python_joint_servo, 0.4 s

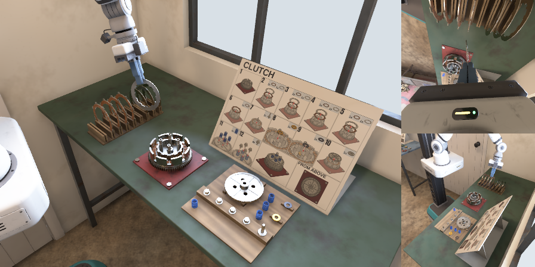R joints -28 34 106 -25 49 104, 532 173 201, 6 -33 -94, 85 51 -13, 1. Torso joints 590. Camera 188 -643 672, 45 64 -62, 82 -57 1
arm.servo_j([-0.495, 0.596, 1.848, -0.436, 0.863, 1.821])
arm.gripper.move(0.001)
torso.move(0.590)

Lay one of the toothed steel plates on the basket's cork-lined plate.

arm.servo_j([-0.556, 0.594, 1.944, -0.707, 0.883, 1.523])
arm.gripper.move(0.000)
